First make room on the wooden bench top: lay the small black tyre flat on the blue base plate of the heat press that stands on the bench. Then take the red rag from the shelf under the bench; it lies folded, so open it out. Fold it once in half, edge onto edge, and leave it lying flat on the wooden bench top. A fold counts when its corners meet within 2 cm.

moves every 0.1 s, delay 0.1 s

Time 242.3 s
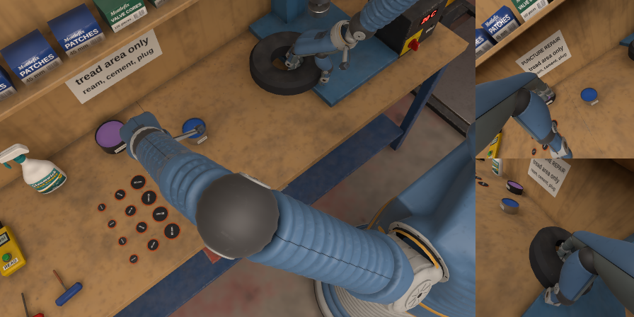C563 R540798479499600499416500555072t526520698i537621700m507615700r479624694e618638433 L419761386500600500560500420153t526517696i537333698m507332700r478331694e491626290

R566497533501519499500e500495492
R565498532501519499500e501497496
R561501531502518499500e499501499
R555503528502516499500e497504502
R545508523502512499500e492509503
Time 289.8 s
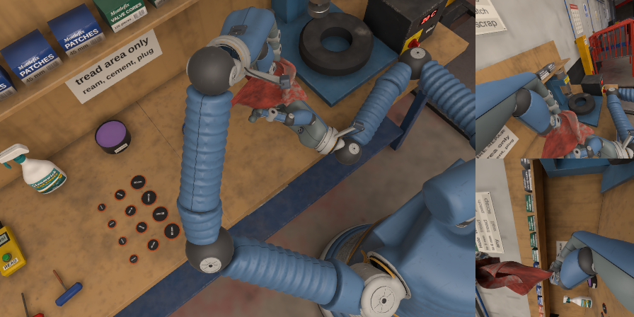C563 R494750412420445477464513593000t523564698i537581700m507578698r478581694e626787473 L501692409520595523487526404000t528439696i537414700m507415699r478419694e465723303

hold
hold
hold
hold
hold
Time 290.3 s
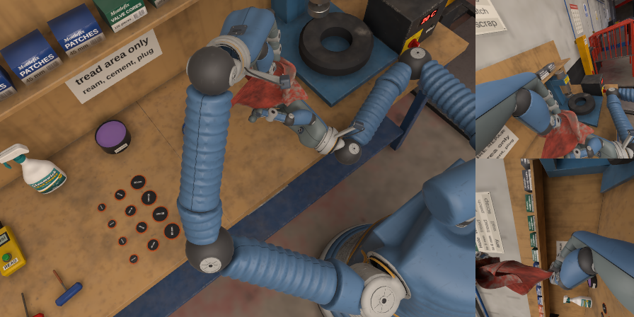C563 R494750412420445477464513593000t523564698i537581700m507578698r478581694e626787473 L501692409520595523487526404000t528439696i537414700m507415699r478419694e465723303

hold
hold
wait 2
R504497501501500498500 L501498499500500499500
R507495504502500496500 L499497498500500498500
R512492508505500492500 L496496496500499497500
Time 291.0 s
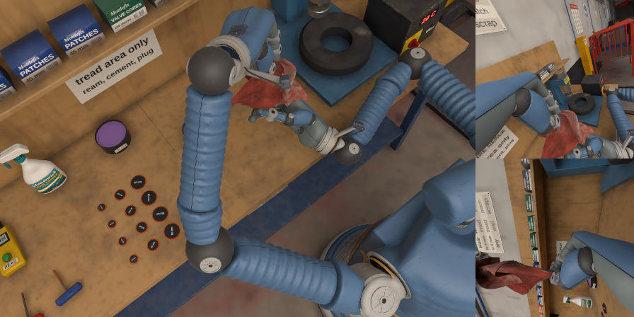C563 R494750412420445476464513593000t523564698i537581700m507578698r478581694e626787473 L501692409520595523487526404000t528439696i537414700m507415699r478419694e465723303

R516490512508500488500 L493495494500498496500
R521487516511500484500 L489495492499497494500
R524485519513500481500 L485495490499497493500
R524484520514500480500 L480500487499497492500e492513494
R524484519514500479500 L477506485499497492500e489518490
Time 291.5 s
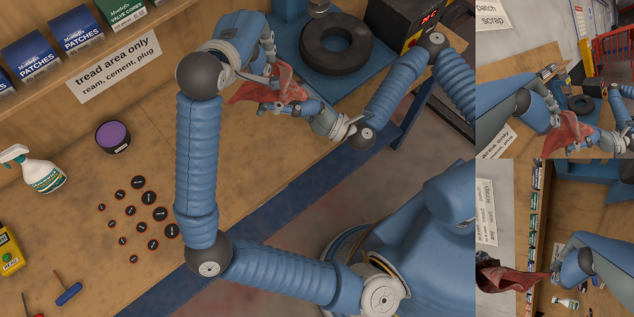C563 R501748418411466471467508594000t523565698i537581700m507578698r478581694e644768480 L497691406527593523492527404000t528439696i537414700m507415699r478419694e464725300

R522484518514500479500 L473514482499497492500e486524485
R521483516514500479500 L469522481499497493500e484529479
R520483516514500479500 L467528480500497493500e483534476
R519483515515500479500 L467536481499496493500e483538473
R518484515515500479500 L469544484499497492500e484542471
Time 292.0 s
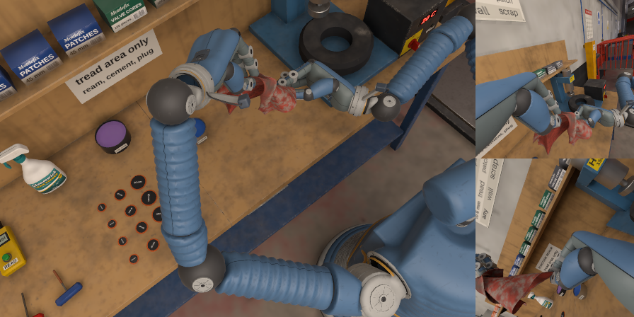C563 R508744424405496468468501595000t523565697i537581700m507579698r478581694e663747480 L486697400535590525499527404000t528439696i537414700m507415699r478419694e458733293

R517483514515500479500 L473551487499497492500m501508497e485544469
R516483513514501479500 L476558491499497492500e487546467
R515483512514501478500e527448472 L480563494499497492500e490546466
R513483510514501478500 L485565498498497492500e493543467
R512484509514501478500 L490564501498497493500e496540469
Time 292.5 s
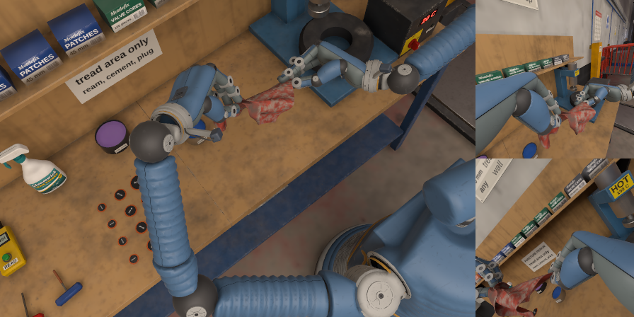C563 R514740430410533471466491594000t522565697i537581700m507579698r478581694e682720469 L475721395545585526507526404000t528439696i537414700m507415700r478419694e452755275

R510484509514501479500 L496560506498497493500e497536476
R510484508514501479500 L502556510499497493500
R508484507515501480500 L506553514499497492500
R507485506515500479500 L510549516499496492500m500509495
R506486505515500479500 L512545517499496493500
